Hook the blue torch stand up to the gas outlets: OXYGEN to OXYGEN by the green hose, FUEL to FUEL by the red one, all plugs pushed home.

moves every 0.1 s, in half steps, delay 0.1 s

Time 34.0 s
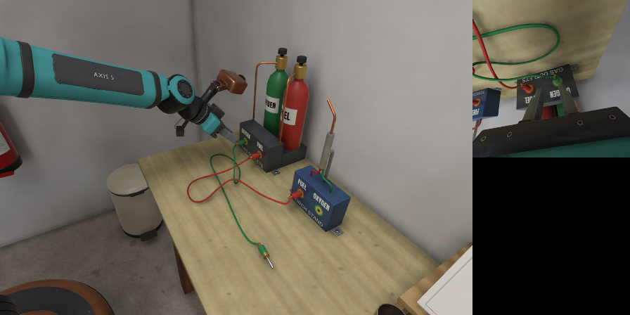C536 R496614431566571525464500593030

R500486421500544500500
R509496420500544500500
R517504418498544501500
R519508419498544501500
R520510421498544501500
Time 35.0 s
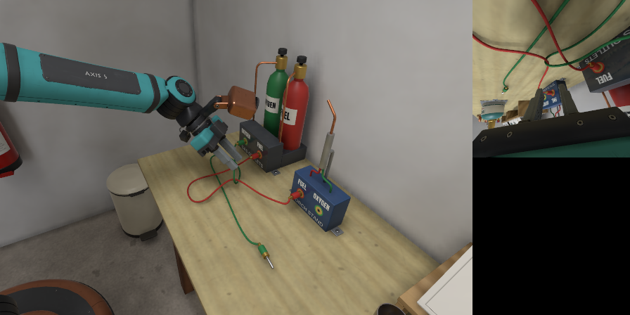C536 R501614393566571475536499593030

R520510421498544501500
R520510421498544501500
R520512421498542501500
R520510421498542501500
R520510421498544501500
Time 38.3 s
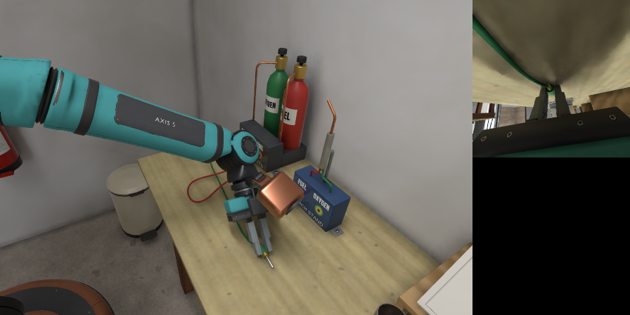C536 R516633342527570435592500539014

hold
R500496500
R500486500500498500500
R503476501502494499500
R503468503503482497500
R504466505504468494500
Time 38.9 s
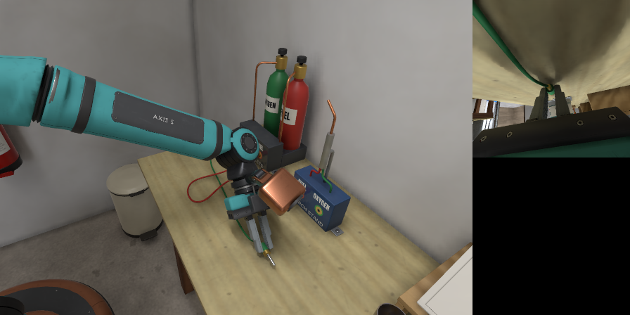C536 R516630342529571436591500541014

R504468505505460491500
R507472506505458491500
R507476506506458493500
R508476509506458493500
R510476509508458492500
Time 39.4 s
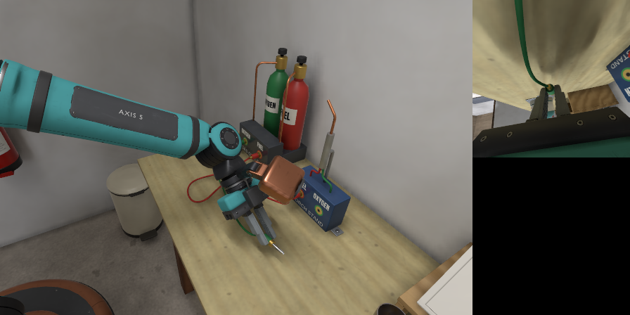C536 R518624344553571453571493570014

R513478510508456492500
R514482511508456494500
R515484515510456493500
R515488515511458495500
R516492517509458496500
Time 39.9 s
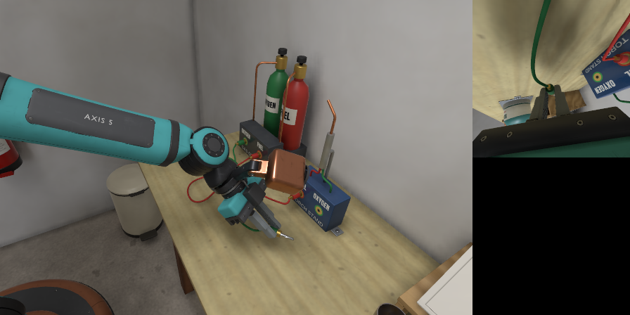C536 R522620346567570476546486588014

R518496516510458498500
R518498516510458498500
R517498514510460498500
R515498513509464496500
R514498511507470497500
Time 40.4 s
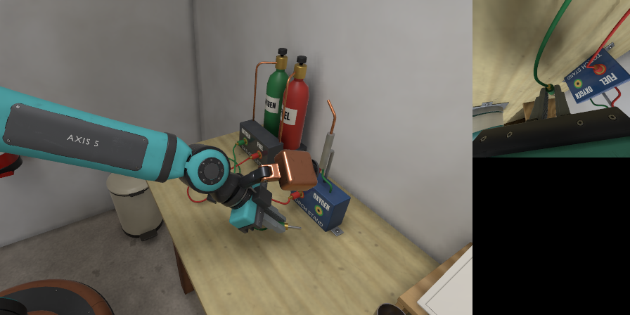C536 R526620350571570505514479597014

R511500510506472499500
R511500510506474499500
R510500509506474499500
R511502510506472499500
R512502512507468501500
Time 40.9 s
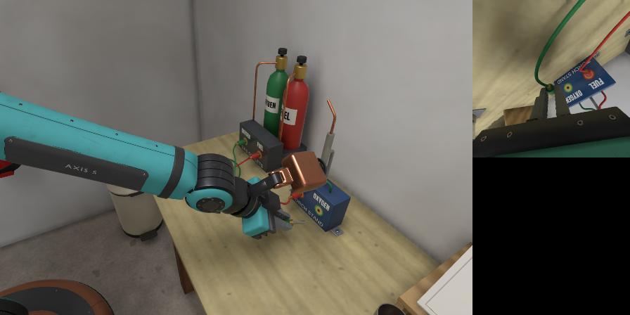C536 R529621353568569525490474596014

R515502515507462501500
R517502514510460502500
R518506516510458502500
R520506515510458502500
R520510515507468501500
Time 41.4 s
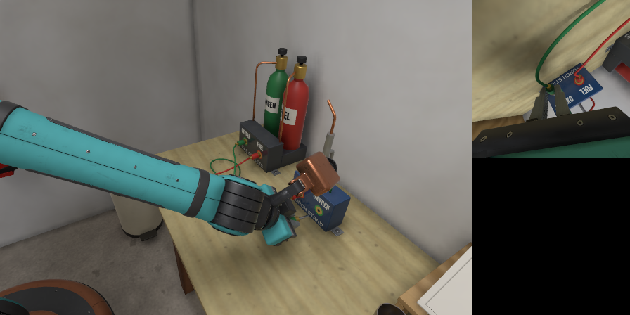C536 R534623356555567550462467586014

R520508515504480500500
R511506510
R504500505
hold
hold
hold
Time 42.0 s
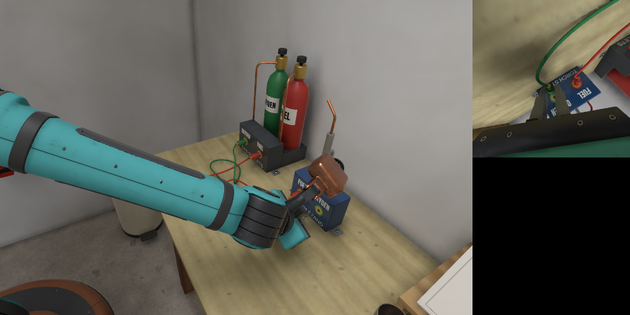C536 R537624358550566556454466582014

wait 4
R496498502
hold
hold
R498496501
hold
hold
R511494506
R525492511
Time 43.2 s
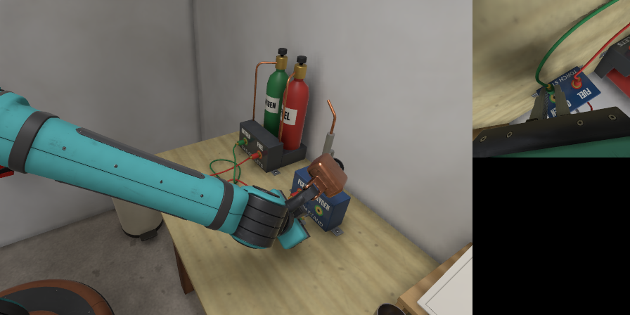C536 R537624359550566556454466582014

R531494515
R527496517
R524496516
R522498515
R522496515
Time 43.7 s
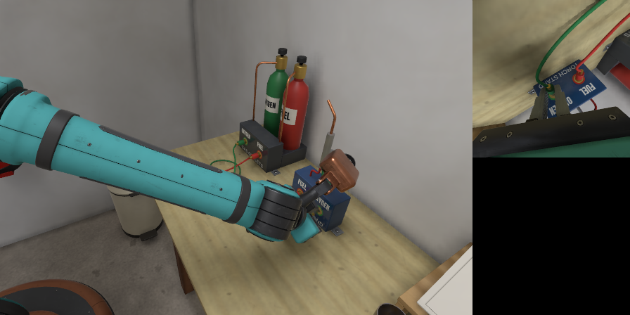C536 R544624362550567555454466582014

R522498515
R519498514
R519498514
R516498511
R510498509
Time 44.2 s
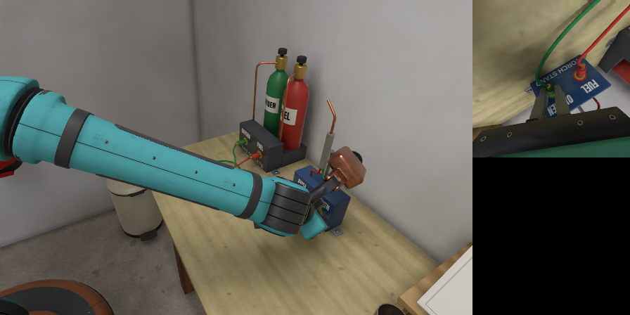C536 R548624364549567555454466582014

hold
hold
R501498502
R493498499
R492498497
hold
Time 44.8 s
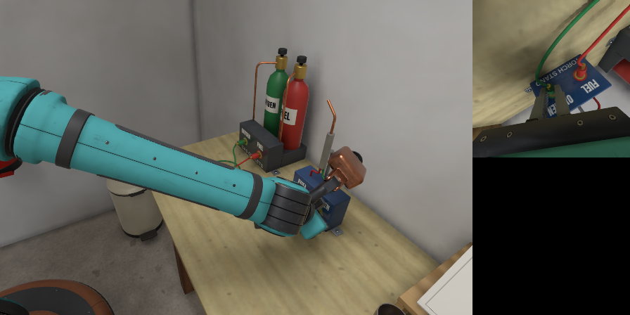C536 R548624364551566555454466582014

R493496499
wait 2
R493496499501500502530
R496496500
R496496500
R497496499
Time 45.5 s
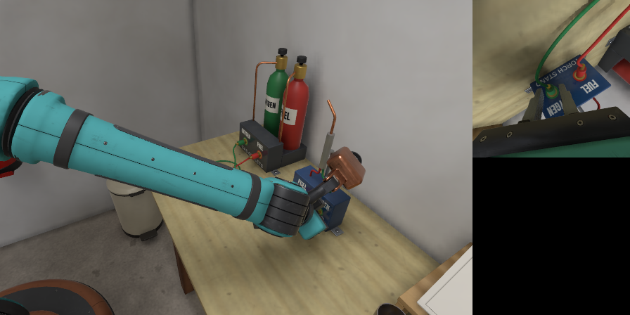C536 R547624364550566556455465582044

R493492494
R485482487
R474466474
R462448462
R452426449
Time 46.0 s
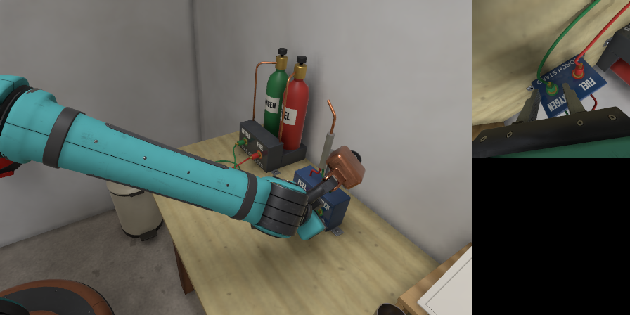C536 R544620360550566556455465582044

R447412443
R450410445
R457418456
R470438472
R481458482
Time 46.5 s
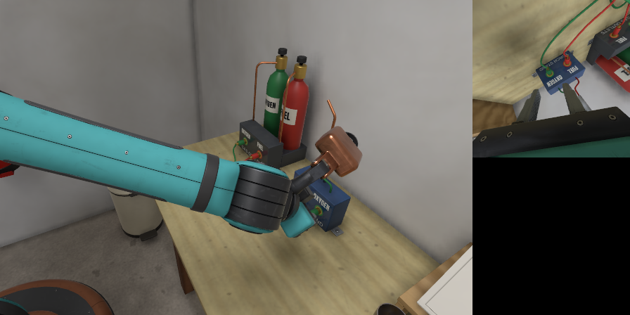C536 R533601348550566556455465582044

R492478491
hold
hold
hold
hold
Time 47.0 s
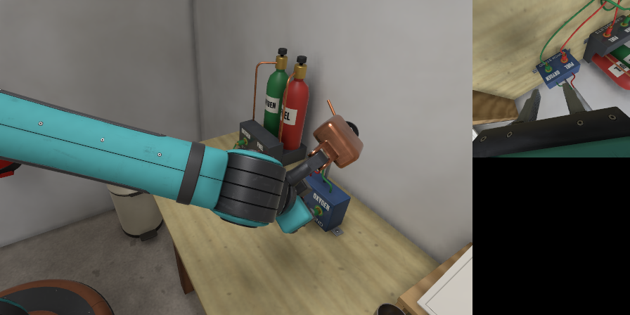C536 R532598347550566556455465582044

R496496502
hold
hold
hold
hold
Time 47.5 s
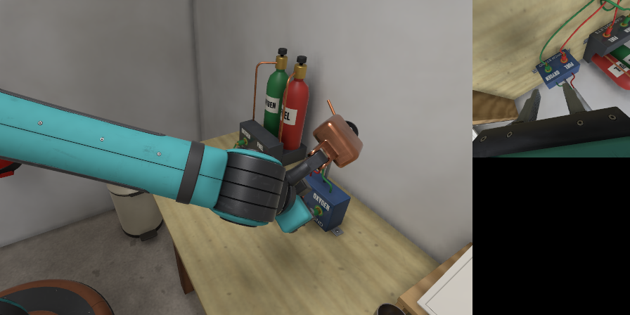C536 R532597347550566556455465582044

done
